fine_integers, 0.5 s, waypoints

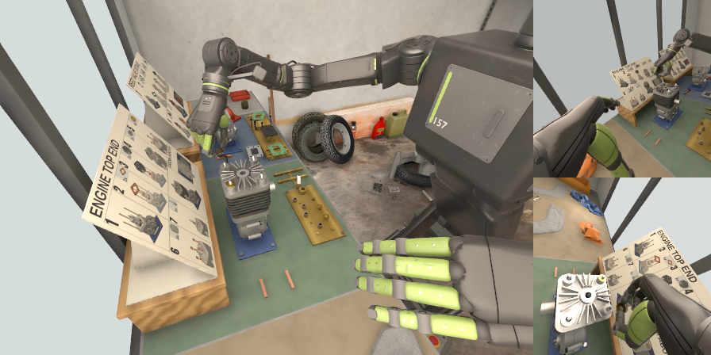R 585 -201 277, -1 0 -100, 64 77 0, 7, tips 18 31 107, 18 61 108, 6 45 62, -10 42 56, -22 42 51. L 411 231 359, 4 -51 -86, -88 38 -27, 96, tips 8 30 114, 22 -117 119, 4 -118 124, -14 -119 117, -38 -123 85. Base. Camera 610 320 623, -20 -73 -65, -95 30 -4
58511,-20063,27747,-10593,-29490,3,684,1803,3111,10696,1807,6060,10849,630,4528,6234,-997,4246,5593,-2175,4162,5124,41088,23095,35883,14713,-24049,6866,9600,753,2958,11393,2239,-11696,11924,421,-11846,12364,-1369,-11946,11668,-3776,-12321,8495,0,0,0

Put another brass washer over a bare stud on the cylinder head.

58072,-19519,26799,-10430,-29070,570,0,1862,3964,10306,1990,5094,10317,632,4531,6226,-1045,4202,5644,-2137,4161,5126,41093,23075,35882,14714,-24056,6862,9600,800,2970,11410,2220,-11745,11891,425,-11843,12369,-1375,-11990,11704,-3748,-12382,8496,3,-4,0
